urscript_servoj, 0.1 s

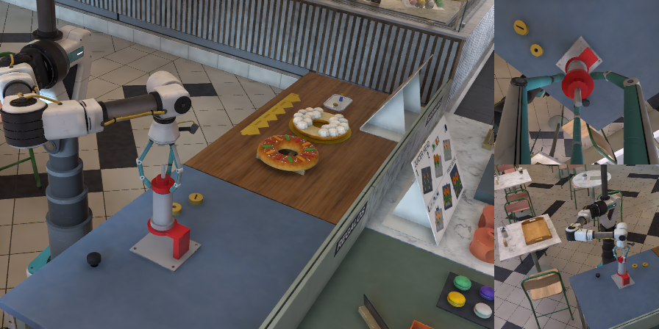R joints 105 51 -98 106 -81 90 -42, 474 -181 233, 0 0 -100, 11 -99 0, 59, tips 0 -33 198, 32 19 199, -31 20 199. Torso joints 371. Base. Camera 1108 -1410 1170, -26 81 -53, 93 36 9
servoj([1.8410, 0.8962, -1.7138, 1.8439, -1.4217, 1.5765, -0.7417])
rq_move(169)
set_thumb([0.000, -0.033, 0.198])
set_index([0.032, 0.019, 0.199])
set_middle([-0.031, 0.020, 0.199])
set_torso([0.371])
set_base([0.000, 0.000, 0.0000])

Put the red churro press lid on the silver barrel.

servoj([1.8565, 0.8975, -1.7452, 1.8402, -1.4098, 1.5534, -0.0622])
rq_move(190)
set_thumb([0.000, -0.008, 0.191])
set_index([-0.005, 0.000, 0.186])
set_middle([0.004, -0.002, 0.187])
set_torso([0.372])
